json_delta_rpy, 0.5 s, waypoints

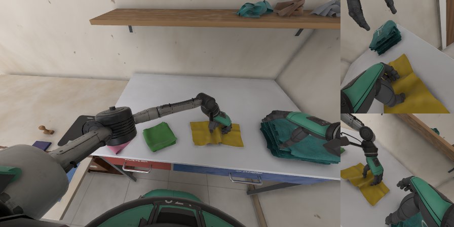R 366 -351 984, 17 9 -98, 95 25 19, 88, tips 15 -5 125, 21 99 125, 4 98 125, -13 99 122, -28 99 105. L 441 -202 842, -1 -1 -100, -3 100 -1, 43, tips 15 -18 124, 21 -76 125, 4 -77 125, -13 -77 122, -28 -79 109. Base. Head 6 46. Camera 110 8 1351, 64 7 -76, 10 -99 -1

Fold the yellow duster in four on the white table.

{"right": {"position": {"x": -0.1, "y": -0.1, "z": 0.4}, "thumb": {"thumb_x": 0.1, "thumb_y": 0.0, "thumb_z": 0.0}, "index": {"index_x": -0.1, "index_y": 0.2, "index_z": 0.0}, "middle": {"middle_x": 0.0, "middle_y": 0.2, "middle_z": 0.0}, "ring": {"ring_x": 0.0, "ring_y": 0.4, "ring_z": 0.0}, "little": {"little_x": 0.0, "little_y": 0.2, "little_z": 0.0}}, "left": {"position": {"x": 0.3, "y": 0.2, "z": -9.9}, "rotation": {"roll": -0.5, "pitch": -0.1, "yaw": 0.0}, "grip": 0.40, "thumb": {"thumb_x": -0.1, "thumb_y": -4.9, "thumb_z": 0.0}, "index": {"index_x": 0.0, "index_y": 1.6, "index_z": 0.0}, "middle": {"middle_x": 0.0, "middle_y": 1.4, "middle_z": -0.1}, "ring": {"ring_x": 0.0, "ring_y": 6.0, "ring_z": 0.0}, "little": {"little_x": 0.0, "little_y": 6.0, "little_z": 0.0}}, "base": {"forward": -0.1, "left": -0.2, "turn_left": 0.0}}
